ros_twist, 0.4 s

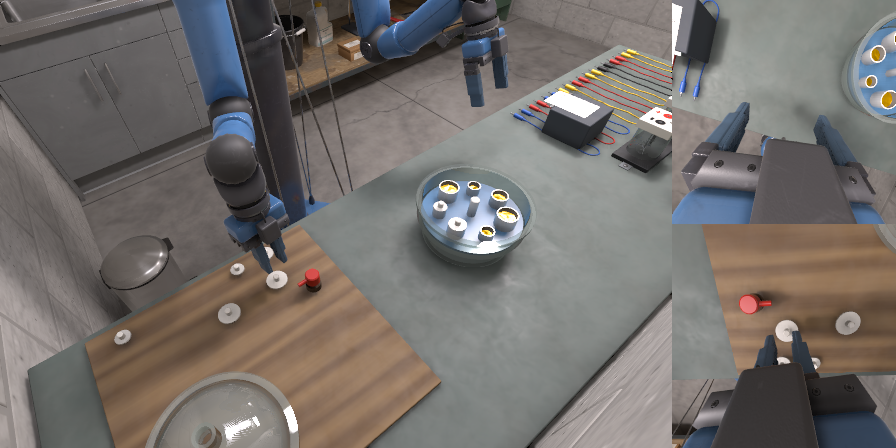R 441 -400 82, 17 0 -98, -3 -100 -1, 24. L 508 209 184, 39 0 -92, 0 -100 0, 94. Base. Camera 850 -601 663, -49 44 -75, 71 70 -5

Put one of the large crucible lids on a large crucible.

right_twist: {linear: {x: -0.006, y: -0.007, z: -0.012}, angular: {x: 0.00, y: 0.00, z: 0.00}}
right_gripper: {position: 0.024}
left_twist: {linear: {x: 0.000, y: 0.000, z: 0.000}, angular: {x: 0.00, y: 0.00, z: 0.00}}
left_gripper: {position: 0.094}
cmd_vel: {linear: {x: 0.000, y: 0.000}, angular: {z: 0.000}}
